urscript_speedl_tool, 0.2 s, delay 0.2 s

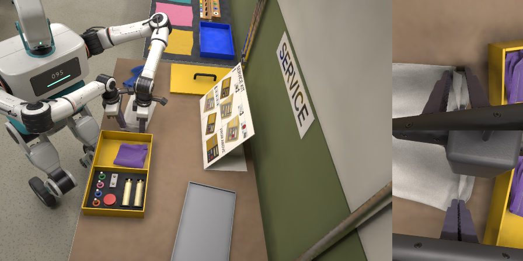R -190 1106 911, 20 98 3, 3 2 -100, 2. L -103 1116 905, -4 100 -4, 3 -4 -100, 30. Base. Camera 1131, 10 77 63, 99 -13 0

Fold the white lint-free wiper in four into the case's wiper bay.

speedl(in_tool([-0.021, -0.002, -0.004, 0.00, 0.00, 0.00]), a=5) # right
rq_move(255) # right
speedl(in_tool([-0.022, -0.012, 0.001, 0.00, 0.00, 0.00]), a=5) # left
rq_move(195) # left
set_base([0.000, 0.000, 0.00])
